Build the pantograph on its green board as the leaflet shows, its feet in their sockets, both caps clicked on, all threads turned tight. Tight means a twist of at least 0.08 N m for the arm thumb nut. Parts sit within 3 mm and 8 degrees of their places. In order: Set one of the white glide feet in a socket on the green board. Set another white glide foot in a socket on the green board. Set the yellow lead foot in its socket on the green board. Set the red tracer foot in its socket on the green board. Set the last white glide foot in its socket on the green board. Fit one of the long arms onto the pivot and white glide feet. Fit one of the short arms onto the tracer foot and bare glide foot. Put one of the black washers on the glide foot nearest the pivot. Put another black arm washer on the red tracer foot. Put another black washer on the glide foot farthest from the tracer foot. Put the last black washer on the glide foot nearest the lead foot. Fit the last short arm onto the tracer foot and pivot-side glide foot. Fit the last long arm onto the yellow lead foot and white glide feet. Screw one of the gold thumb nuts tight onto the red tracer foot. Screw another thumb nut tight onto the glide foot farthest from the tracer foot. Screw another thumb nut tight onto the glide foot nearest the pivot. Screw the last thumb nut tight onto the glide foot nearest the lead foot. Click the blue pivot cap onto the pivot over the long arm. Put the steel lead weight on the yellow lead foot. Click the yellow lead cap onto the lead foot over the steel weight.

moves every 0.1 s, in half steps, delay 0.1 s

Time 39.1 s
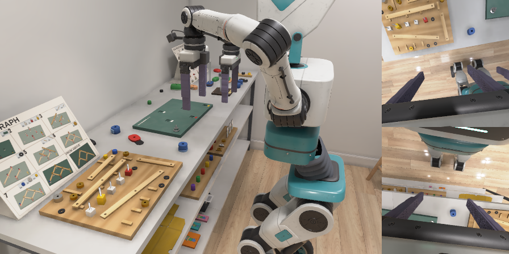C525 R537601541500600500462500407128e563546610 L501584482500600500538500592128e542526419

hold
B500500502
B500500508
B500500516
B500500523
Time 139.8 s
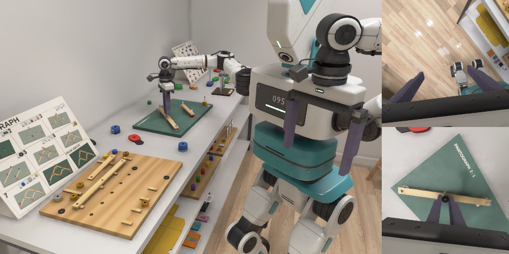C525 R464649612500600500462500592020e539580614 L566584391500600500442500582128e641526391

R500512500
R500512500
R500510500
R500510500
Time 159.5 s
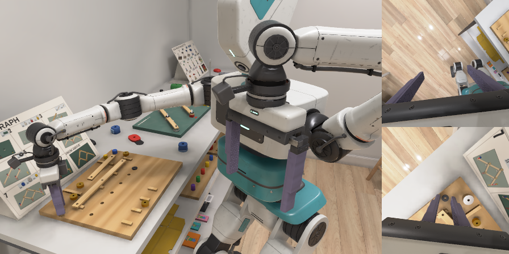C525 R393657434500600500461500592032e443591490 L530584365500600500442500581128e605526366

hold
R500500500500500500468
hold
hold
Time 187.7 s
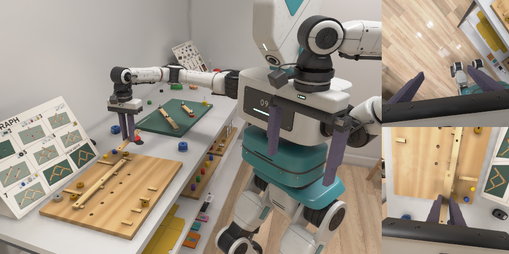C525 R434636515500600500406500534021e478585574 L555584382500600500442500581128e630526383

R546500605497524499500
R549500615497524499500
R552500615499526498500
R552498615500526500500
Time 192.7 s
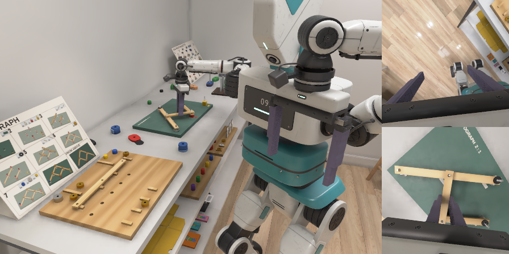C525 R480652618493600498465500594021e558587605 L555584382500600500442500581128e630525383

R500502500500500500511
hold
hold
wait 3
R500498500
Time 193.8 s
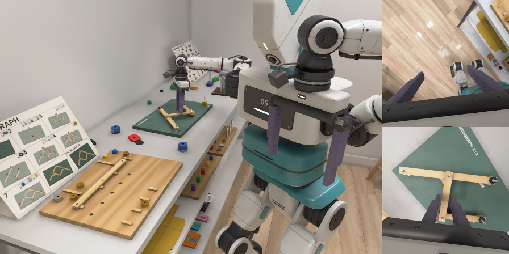C525 R480646617493600498464500593032e558585605 L555584383500600500442500581128e630525383

R463444420501480497500
R454478395499482498500
R451496385499482498500
R448500385501482497500e424500504
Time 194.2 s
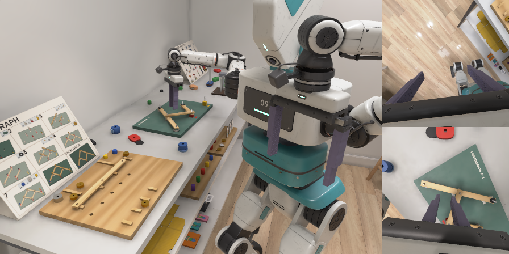C525 R472636598495600497451500587032e551581607 L555584383500600500442500581128e630526384

R448502385501482497500e415502500
R448502385500482500500e411498493
R451500385500482500500e405504487
R451500385499482498500
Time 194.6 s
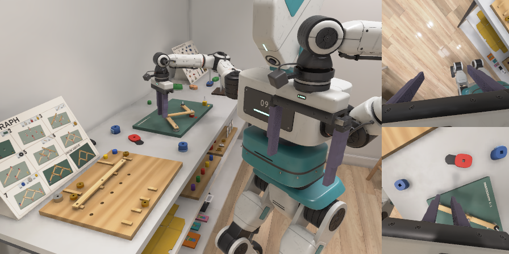C525 R460637573497600498440499580032e532580606 L555584383500600500442500581128e630526384

R448500385499482498500
R450500384500482500500
R451500385500482500500
R451500385500482500500
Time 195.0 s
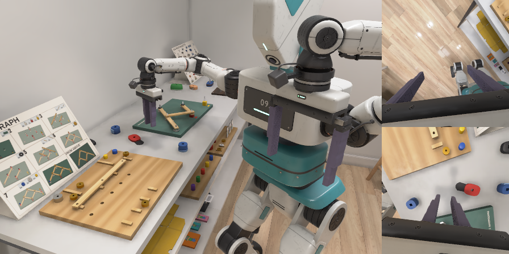C525 R449636547498600498429500571032e508581600 L555584382500600500442500581128e630526383

R449500386500482500500
R448500385500480500500
R448500385500482500500
R451500385501482502500e424506403
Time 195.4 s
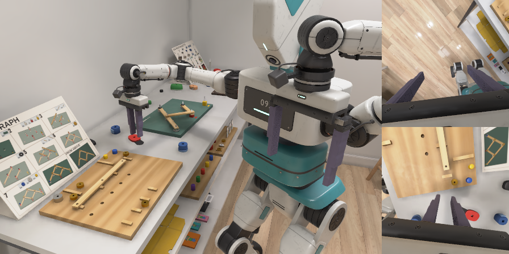C525 R438636522500600499420501560032e486584583 L555584383500600500442500581128e630526383

R449500386501482502500e431498396
R449500386501482502500
R448504385501482502500
R449510386500482500500
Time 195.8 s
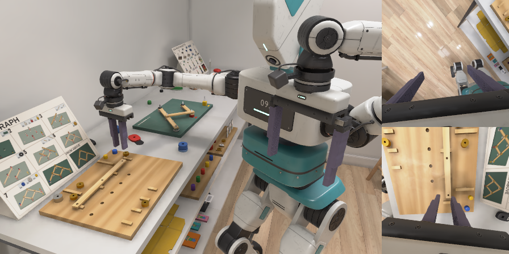C525 R427636497501600500412500548032e470585560 L555584382500600500442500581128e630526383

R451526394499482503500
R455540406499482503500
R466544432499484503500
R480538461499488503500
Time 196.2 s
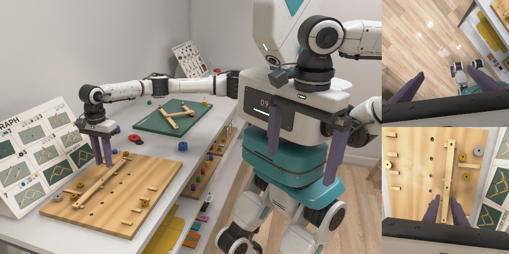C525 R417643475502600501407501536032e464586534 L555584382500600500442500581128e630526384

R488524484498494504500
hold
hold
hold
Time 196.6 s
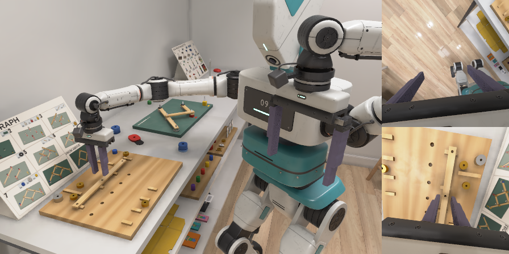C525 R415647471500600500405500533032e464588527 L555584383500600500442500581128e630526384

R501524502
R501546502
R501546502
R501532502
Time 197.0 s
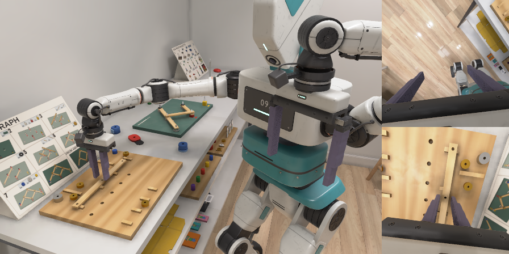C525 R416653471500600500405500533032e464590528 L555584383500600500442500581128e630526383

R500516500
R500506500
hold
R500500500500500500468
hold
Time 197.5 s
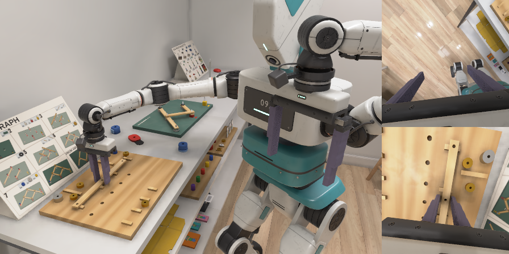C525 R416657471500600500405500533032e465592529 L555584383500600500442500581128e630526383

hold
hold
R500496500
R500478500
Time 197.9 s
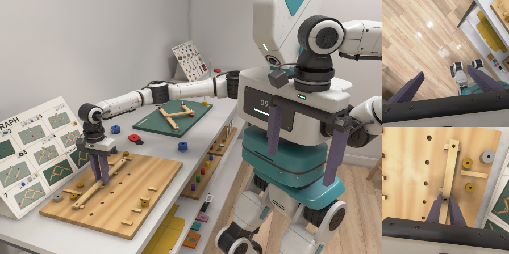C525 R416657472500600500405500533021e465592529 L555584383500600500442500581128e630526383

R500460500
R500454500
R500460500
R500476500
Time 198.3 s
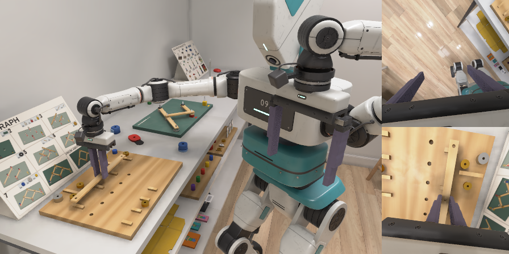C525 R415650471500600500405500533021e464589528 L555584383500600500442500581128e630526383

hold
hold
R500500500
R501494502
R505470509500504500500
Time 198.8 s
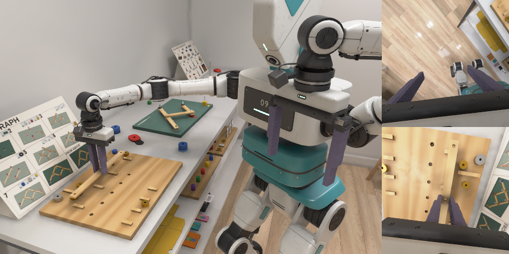C525 R415647472500600500405500533021e464588528 L555584383500600500442500581128e630526383

R508448523500508500500
R520452560500514500500
R534468596499516498500
R544486618501516497500
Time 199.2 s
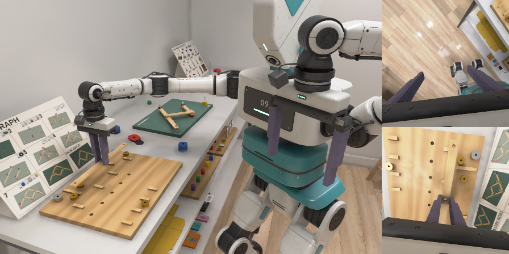C525 R418638478499600500408499538021e464585536 L555584382500600500442500581128e630526383

R546498621501516497500
R546502621501516497500
R544502622501516497500
R544500622501516497500
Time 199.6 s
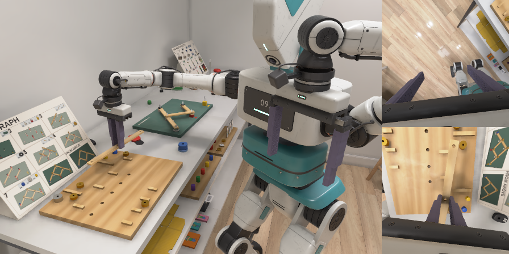C525 R427636504499600500413499549021e472586563 L555584382500600500442500581128e630526383

R545500624501516497500
R545500624501516497500
R546502621501516497500
R546502621501516497500
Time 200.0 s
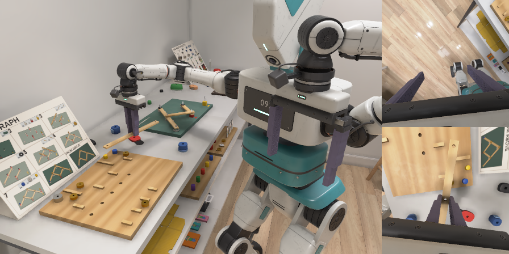C525 R437636530499600500419500559021e487584585 L555584383500600500442500581128e630526383

R544500622502516499500
R543500620502516499500e591492554
R545500619499514498500
R543500620500514500500
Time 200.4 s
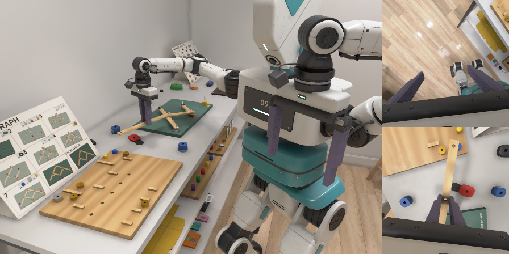C525 R447636557500600500427500569021e508581599 L555584383500600500442500581128e630526383

R544500622502516499500
R543500620502516499500e580496519
R543500620502516499500e570502513
R543498620502516499500e565502509
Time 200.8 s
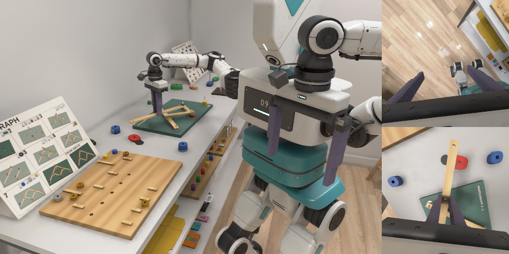C525 R457636583500600499436500576021e528580606 L555584382500600500442500581128e630526384

R543500620502516499500e556498505
R543500620502516499500e549496502
R543500620502516499500e535498501
R543500620503514501500e528498500
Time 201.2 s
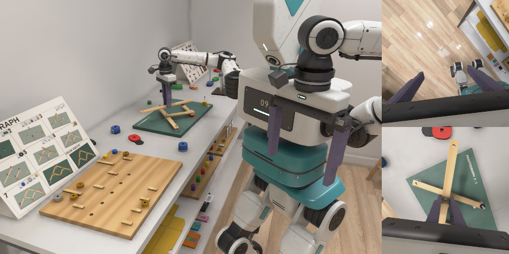C525 R466636610500600499445501584021e540580607 L555584382500600500442500581128e630526383

R543500620503514501500e516494500
R543500620503514501500e503494501
R542502619502514499500e493498500
R540508615502514499500e477498500
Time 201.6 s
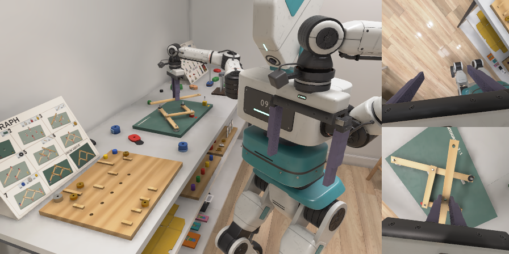C525 R476636636500600499455501589021e544579607 L555584382500600500442500581128e630526383

R536514606503514501500e468500500
R527516579504512500500
R514514549504508500500
R504510523502504499500
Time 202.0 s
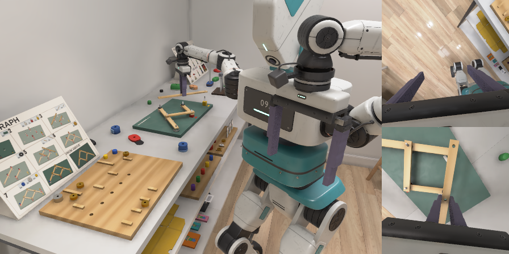C525 R485639658500600499464501593021e538579607 L555584383500600500442500581128e630526384

R500502507
hold
hold
R491508480
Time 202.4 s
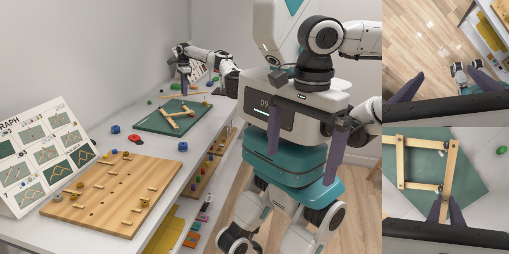C525 R485640662500600500466500594021e536580607 L555584383500600500442500581128e630526383

R486516464501502502500
R489514469
R496506484
R496502493
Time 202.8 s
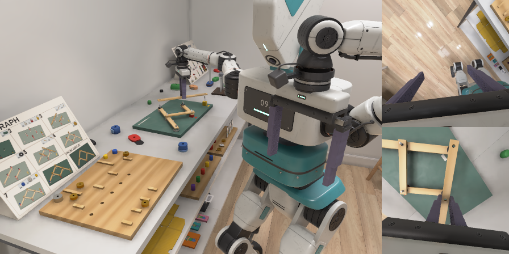C525 R483643656500600501467499594021e540581607 L555584382500600500442500581128e630526383

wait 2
R500500500
hold
R501502502
R501504502
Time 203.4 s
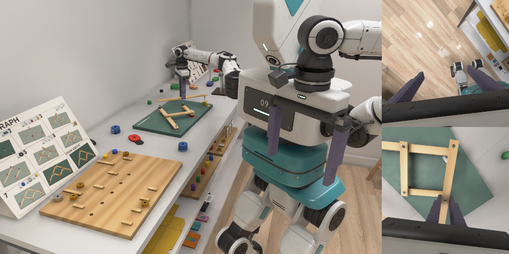C525 R483643656500600500467500594021e541581607 L555584383500600500442500581128e630526383

R501508502
R500510500
R500510500
R500510500
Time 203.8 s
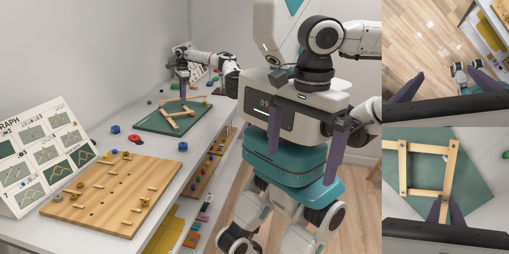C525 R483645656500600500467500594021e541582607 L555584383500600500442500581128e630526383

R500512500
R500512500
R500510500
R500510500
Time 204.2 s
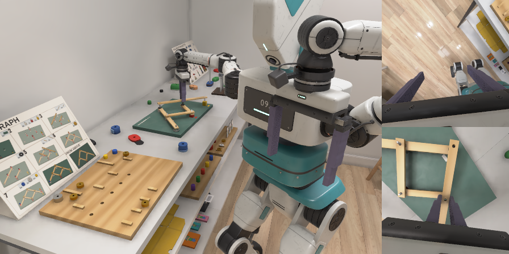C525 R483647656500600500467500594021e541583607 L555584383500600500442500581128e630526383

R500510500
R500510500
R500512500
R500512500
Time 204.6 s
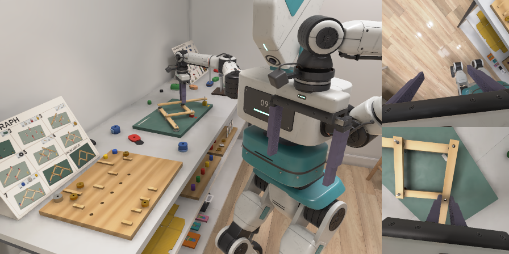C525 R483649656500600500467500594021e541583607 L555584383500600500442500581128e630526383

R500510500
R500510500
R500510500
hold
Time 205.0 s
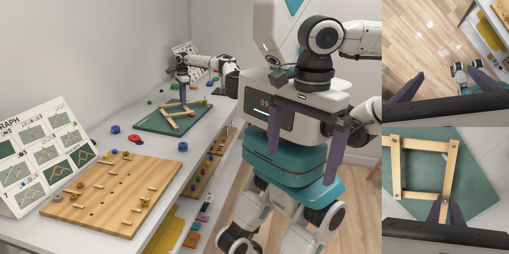C525 R483652656500600500467500594021e541584607 L555584383500600500442500581128e630526383

hold
R500502500499500498511
hold
hold
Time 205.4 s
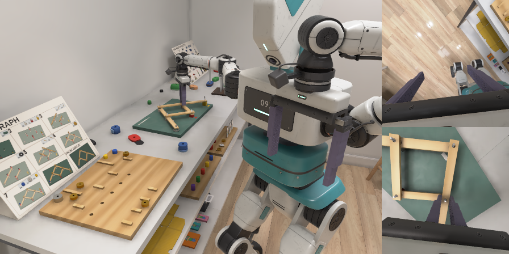C525 R483652656500600500467500594021e540585607 L555584382500600500442500581128e630526383

hold
hold
R500482500
R500456500500500500503e503490498
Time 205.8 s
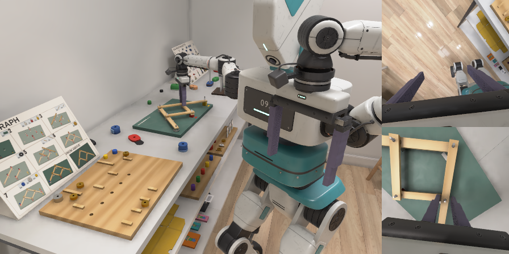C525 R483653656500600500467500594032e540585607 L555584383500600500442500581128e630526383

R496434489500496500500
R489424469500490500500
R479442436500486500500
R468474401500486500500
